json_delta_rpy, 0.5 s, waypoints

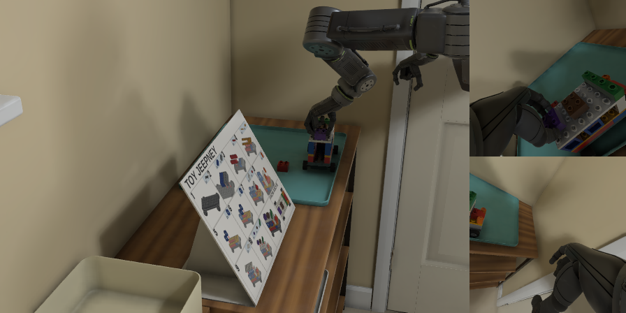R 450 -279 977, 0 0 -100, 99 -17 0, 40, tips 13 3 97, 13 75 98, 5 37 62, -8 34 55, -18 33 50. L 518 60 907, 2 -1 -100, -84 -54 -2, 26, tips 13 -20 104, 20 -58 105, 4 -58 105, -9 -36 48, -18 -35 43. Base. Camera -464 1382 1570, 65 -64 -41, -71 -71 -1

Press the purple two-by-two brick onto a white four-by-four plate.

{"right": {"position": {"x": 1.0, "y": -0.1, "z": -0.3}, "rotation": {"roll": 0.7, "pitch": -0.1, "yaw": 0.0}, "grip": 0.49, "thumb": {"thumb_x": 0.6, "thumb_y": -0.3, "thumb_z": -0.1}, "index": {"index_x": 0.7, "index_y": -0.4, "index_z": 0.0}, "middle": {"middle_x": 0.0, "middle_y": 0.0, "middle_z": 0.1}, "ring": {"ring_x": 0.0, "ring_y": 0.1, "ring_z": 0.6}, "little": {"little_x": 0.2, "little_y": 0.0, "little_z": 0.1}}, "left": {"position": {"x": -0.5, "y": 0.7, "z": -7.5}, "rotation": {"roll": 0.1, "pitch": 0.2, "yaw": 0.1}, "grip": 0.14, "thumb": {"thumb_x": 3.6, "thumb_y": -28.4, "thumb_z": -10.1}, "index": {"index_x": -1.4, "index_y": 14.0, "index_z": -4.0}, "middle": {"middle_x": 0.5, "middle_y": 13.7, "middle_z": -5.0}, "ring": {"ring_x": 0.0, "ring_y": 0.1, "ring_z": -1.0}, "little": {"little_x": 0.9, "little_y": 1.0, "little_z": -0.1}}, "base": {"forward": -0.1, "left": -0.2, "turn_left": -0.1}}
